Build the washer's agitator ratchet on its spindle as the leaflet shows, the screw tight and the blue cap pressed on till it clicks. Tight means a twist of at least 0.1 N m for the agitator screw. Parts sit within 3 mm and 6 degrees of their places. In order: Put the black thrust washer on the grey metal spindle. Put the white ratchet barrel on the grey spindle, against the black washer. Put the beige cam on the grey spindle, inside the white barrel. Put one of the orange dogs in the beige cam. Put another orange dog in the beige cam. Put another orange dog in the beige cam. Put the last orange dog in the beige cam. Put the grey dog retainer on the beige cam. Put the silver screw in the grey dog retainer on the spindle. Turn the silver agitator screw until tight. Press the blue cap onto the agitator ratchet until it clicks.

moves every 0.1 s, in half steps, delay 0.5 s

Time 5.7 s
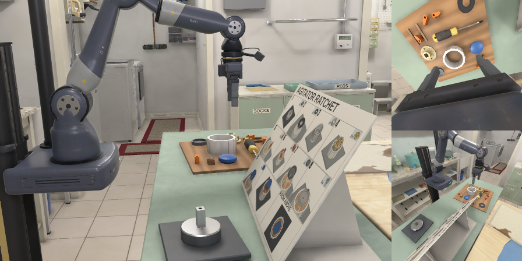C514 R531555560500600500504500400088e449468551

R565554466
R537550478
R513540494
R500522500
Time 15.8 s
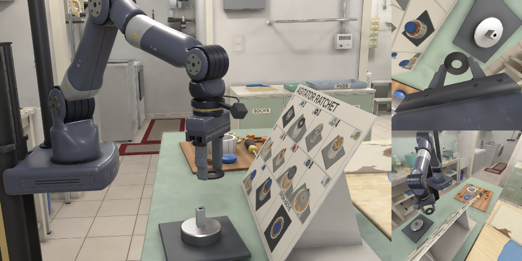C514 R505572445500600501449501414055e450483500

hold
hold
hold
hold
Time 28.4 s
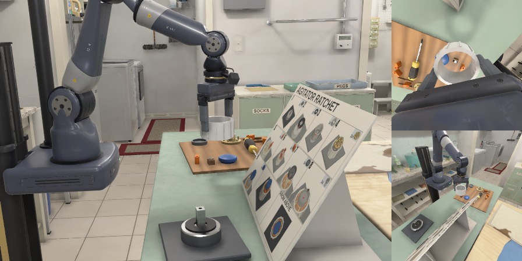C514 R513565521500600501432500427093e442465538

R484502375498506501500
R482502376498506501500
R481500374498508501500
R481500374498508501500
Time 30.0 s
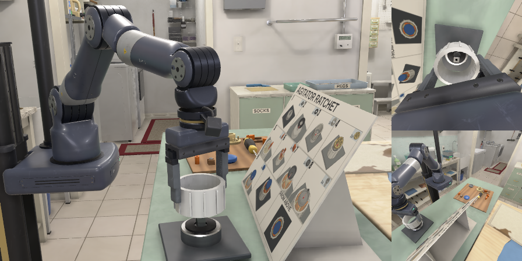C514 R499574422500600501418500443093e450495487

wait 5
R497496505
hold
hold
hold
hold
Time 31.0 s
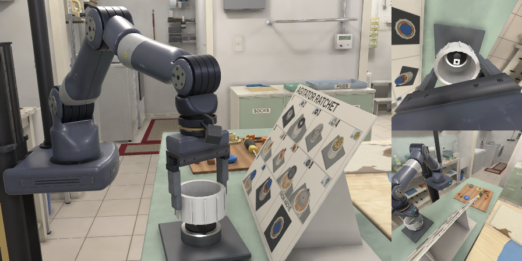C514 R500576422500600500418500442093e450496487

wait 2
R499502502
R499506502
R499508502
R498508501
R498508501
R499508502
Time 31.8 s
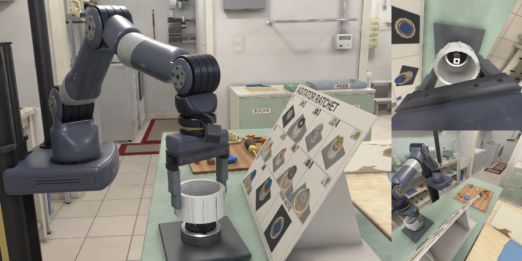C514 R500576423500600500418500442093e450495487

R499510502
R501510502
R500508500
R498508501
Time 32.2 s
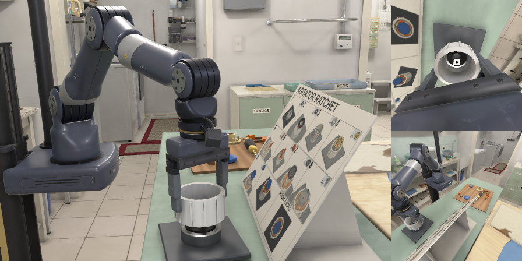C514 R500578423500600500418500442093e450496487

R498508501
R499508502
R499510502
R499508502
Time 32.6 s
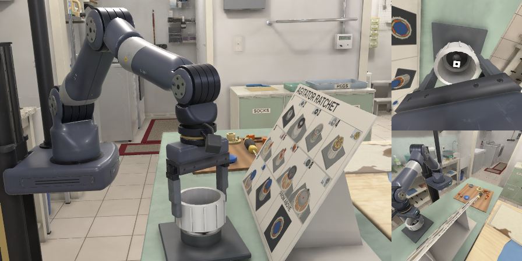C514 R500580423500600500418500442093e451496486

R499508502
R499508502
R499510502
R498508501
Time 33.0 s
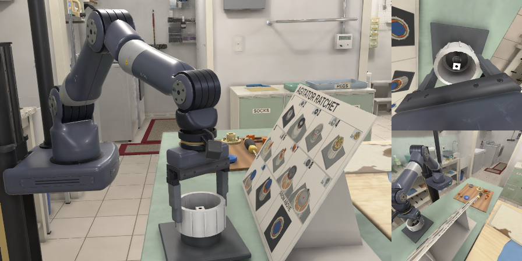C514 R500583422500600500418500442093e451497486

R498508501
R498508501
R499510502
R499510502
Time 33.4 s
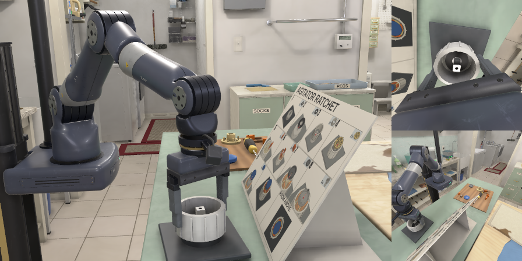C514 R500585423500600500418500442093e451498485

R499506502
hold
R499504502499500498500
hold
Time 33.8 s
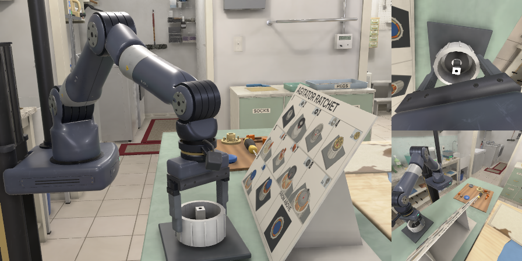C514 R500587422500600500418500442093e452499485

hold
R498498501500500500500
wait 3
R499498502500500500515
hold
hold
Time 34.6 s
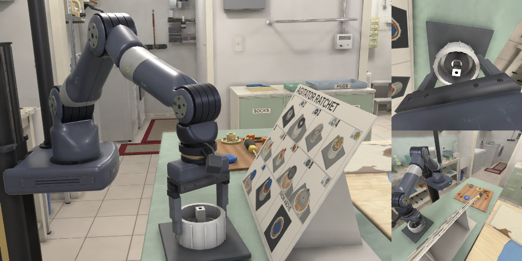C514 R499588422499600500418500442093e452499485

hold
hold
hold
R500480500499500498500
R501460502
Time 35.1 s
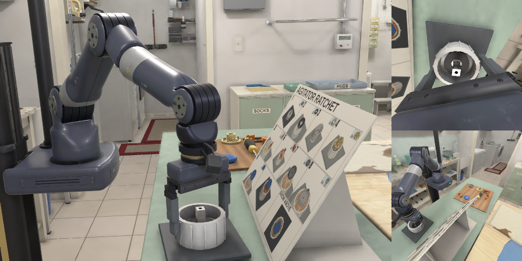C514 R499589423499600500418500442108e452499485

R502430512
R505414530500498500494
R510436570500496500500
R517470608500494500493
R520490623500492500500
R521496625500492500495
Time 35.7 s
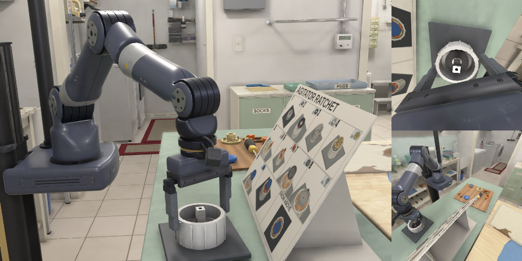C514 R500584423500600500418500442108e451498486

R521498625501492502500
R520498623502492501495
R521498625502492499500
R521500625500492500495
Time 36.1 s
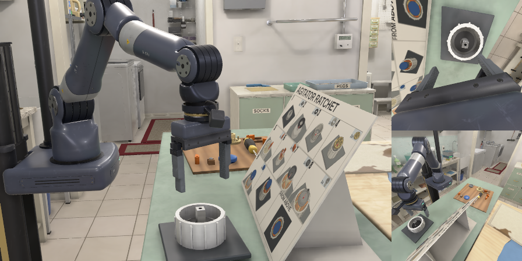C514 R502572437500600500420500440098e449485496

R520500623500492500500
R521498625502494499495
R520498623502494499500
R523500625502492499495
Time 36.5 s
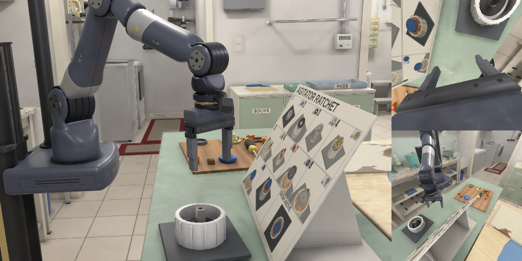C514 R507571464500600500424500435088e448475511

R521500625502492499500
R521500625502492499495
R522498623502492499500
R522500623502492499495
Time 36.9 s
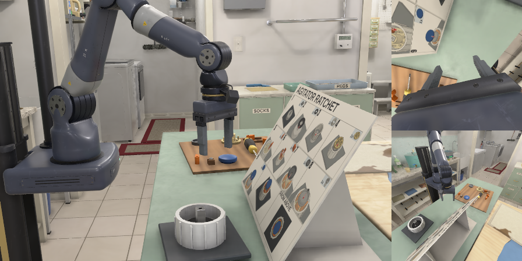C514 R511571491500600499427499431078e447470525

R519500621502492499500
R519500621502492499496
R523500625500494500500
R522500623500494500495
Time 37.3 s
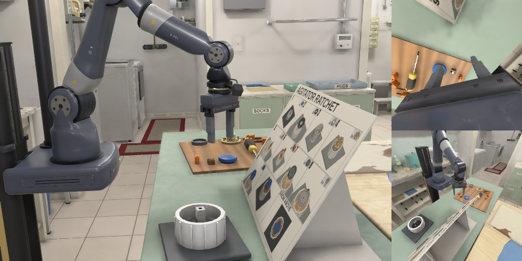C514 R516572519500600499432500427068e447468536

R521500621502492501500
R521500621502492501495
R522500623502492499500
R521504619502492499500
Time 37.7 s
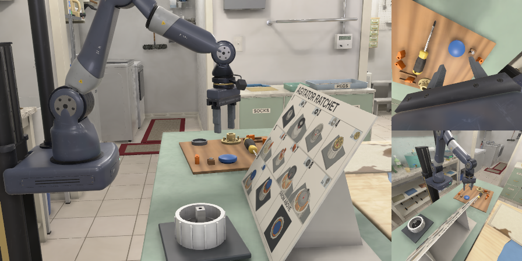C514 R521572547500600500436500423059e449468546

R513526594502494499500
R511550564502496499500
R505554532
R500546508502500499497
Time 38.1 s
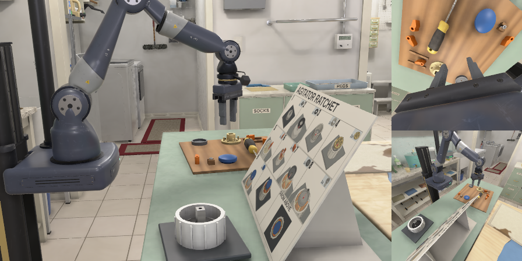C514 R526572574499600499440499420049e454472558

R499526496
hold
hold
hold
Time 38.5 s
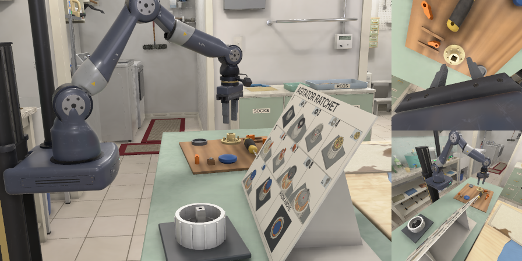C514 R529578595500600500444499417049e460479568

R498498499
hold
hold
hold
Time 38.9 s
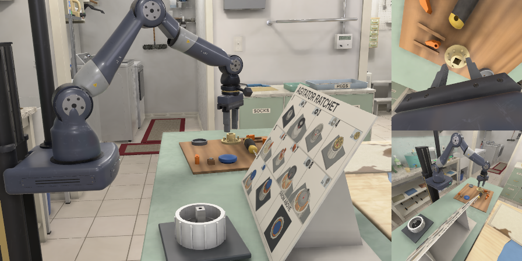C514 R530585596500600500444500417046e463482570

hold
hold
R498498494
hold
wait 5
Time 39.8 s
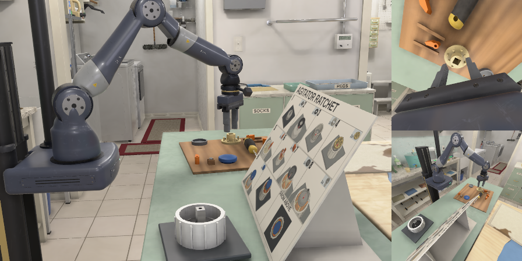C514 R530584596500600500444500417046e463482569

R498514499500498500500
R498528499499496498500
R500532500
R500528500500500500500
R499518498
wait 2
R498498499500500500474
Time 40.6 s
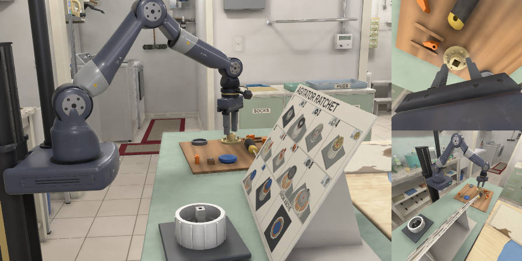C514 R530588596500600500446500416046e464483570

hold
hold
hold
hold
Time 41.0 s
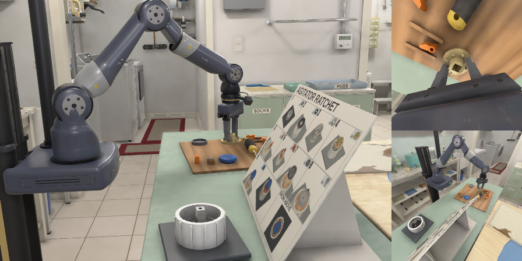C514 R530592596500600500446500416046e466485571

hold
hold
hold
R498478499
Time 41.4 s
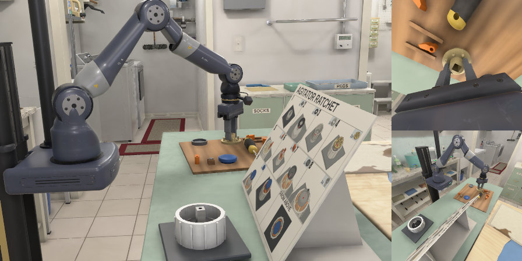C514 R530592596500600500446500416032e466485571

R498452499
R499422498
R498404492
R492410459
R485428423
R479462394
R477488380
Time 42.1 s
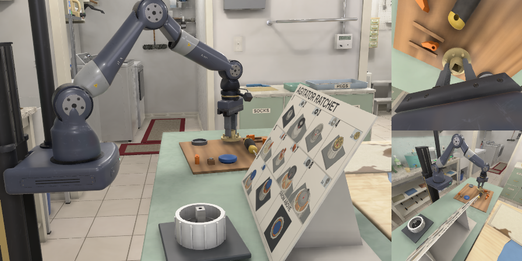C514 R530587596500600500446500416031e464483570

R477498375
R477498375
R477500373
R476500378
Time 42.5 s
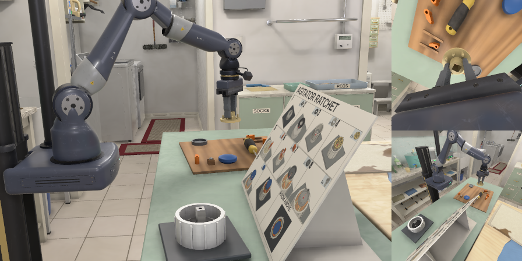C514 R528569588500600500446500416031e456474563

R476498378
R477500375
R477500373
R476500378
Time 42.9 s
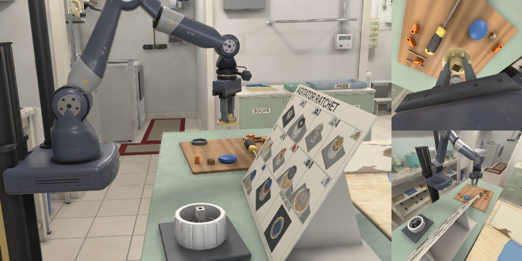C514 R524568561500600500446500416031e450469552

R478500377498500499500
R478500377
R477500373
R478500377
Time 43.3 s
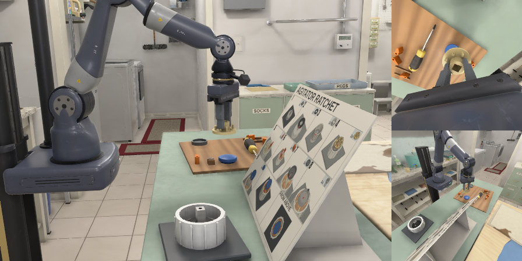C514 R519568533500600501446500416031e447467541

R477500375
R477498375
R477500375
R477500375
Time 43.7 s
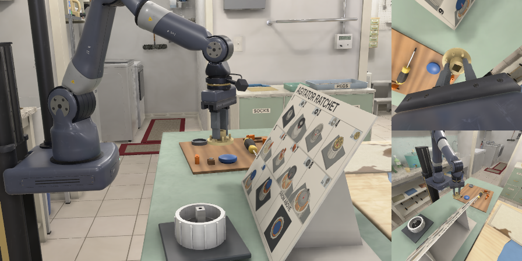C514 R514568506500600500446500416031e445468531

R479500379
R479500379
R478502377
R476502378
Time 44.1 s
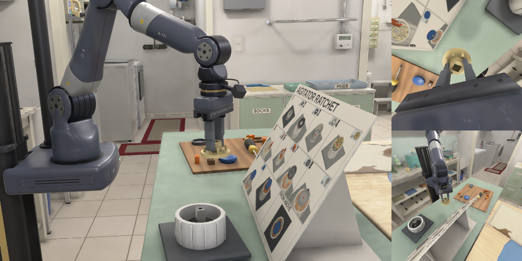C514 R509568479500600500446500416031e446471519

R478504383
R481508399
R487520435
R494530473
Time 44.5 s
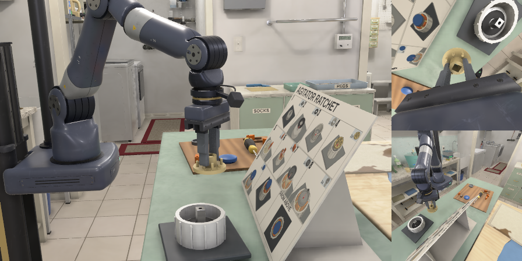C514 R505568452500600501446500416031e448479505

R498520492
hold
hold
hold
